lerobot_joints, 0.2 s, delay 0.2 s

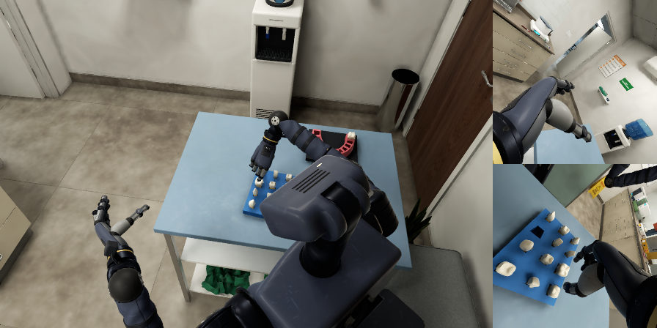R joints 43 41 -29 74 86 -102 -108, 538 -301 941, 22 6 -97, -52 85 -7, 32, tips 15 14 125, 15 79 126, 6 43 74, -10 40 66, -22 39 59. L joints 11 18 14 139 40 -66 87, 511 218 1228, 58 -81 -5, -81 -58 5, 96, tips 15 12 123, 21 -106 124, 4 -106 125, -13 -107 122, -28 -104 102. Torso joints 766. Base. Camera -101 321 1997, 50 -43 -75, -64 -77 1
{"right_j1.pos": 42.9, "right_j2.pos": 40.7, "right_j3.pos": -28.6, "right_j4.pos": 74.5, "right_j5.pos": 85.5, "right_j6.pos": -101.8, "right_j7.pos": -108.2, "right_grip.pos": 33, "right_thumb_x.pos": 15.0, "right_thumb_y.pos": 14.4, "right_thumb_z.pos": 124.7, "right_index_x.pos": 15.0, "right_index_y.pos": 79.2, "right_index_z.pos": 125.5, "right_middle_x.pos": 6.1, "right_middle_y.pos": 43.2, "right_middle_z.pos": 73.8, "right_ring_x.pos": -9.7, "right_ring_y.pos": 40.2, "right_ring_z.pos": 65.9, "right_little_x.pos": -21.7, "right_little_y.pos": 39.3, "right_little_z.pos": 59.4, "left_j1.pos": 11.4, "left_j2.pos": 18.1, "left_j3.pos": 14.5, "left_j4.pos": 139.4, "left_j5.pos": 39.6, "left_j6.pos": -66.0, "left_j7.pos": 86.6, "left_grip.pos": 100, "left_thumb_x.pos": 15.1, "left_thumb_y.pos": 12.0, "left_thumb_z.pos": 123.1, "left_index_x.pos": 21.1, "left_index_y.pos": -105.6, "left_index_z.pos": 124.2, "left_middle_x.pos": 4.0, "left_middle_y.pos": -106.2, "left_middle_z.pos": 125.3, "left_ring_x.pos": -12.6, "left_ring_y.pos": -106.9, "left_ring_z.pos": 121.5, "left_little_x.pos": -28.1, "left_little_y.pos": -104.4, "left_little_z.pos": 102.2, "t1.pos": 765.5, "forward.pos": 0.0, "left.pos": 0.0, "turn_left.pos": 0.0}

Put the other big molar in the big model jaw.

{"right_j1.pos": 43.2, "right_j2.pos": 39.4, "right_j3.pos": -29.7, "right_j4.pos": 73.4, "right_j5.pos": 84.7, "right_j6.pos": -101.7, "right_j7.pos": -110.8, "right_grip.pos": 33, "right_thumb_x.pos": 15.0, "right_thumb_y.pos": 14.5, "right_thumb_z.pos": 124.7, "right_index_x.pos": 15.0, "right_index_y.pos": 79.8, "right_index_z.pos": 125.5, "right_middle_x.pos": 6.1, "right_middle_y.pos": 43.5, "right_middle_z.pos": 73.6, "right_ring_x.pos": -9.8, "right_ring_y.pos": 40.1, "right_ring_z.pos": 65.8, "right_little_x.pos": -21.6, "right_little_y.pos": 39.3, "right_little_z.pos": 59.5, "left_j1.pos": 11.3, "left_j2.pos": 18.2, "left_j3.pos": 14.5, "left_j4.pos": 139.3, "left_j5.pos": 39.7, "left_j6.pos": -66.0, "left_j7.pos": 86.6, "left_grip.pos": 100, "left_thumb_x.pos": 15.1, "left_thumb_y.pos": 12.0, "left_thumb_z.pos": 123.1, "left_index_x.pos": 21.1, "left_index_y.pos": -105.6, "left_index_z.pos": 124.2, "left_middle_x.pos": 4.0, "left_middle_y.pos": -106.2, "left_middle_z.pos": 125.3, "left_ring_x.pos": -12.6, "left_ring_y.pos": -106.9, "left_ring_z.pos": 121.5, "left_little_x.pos": -28.2, "left_little_y.pos": -104.4, "left_little_z.pos": 102.2, "t1.pos": 765.5, "forward.pos": 0.0, "left.pos": 0.0, "turn_left.pos": 0.0}
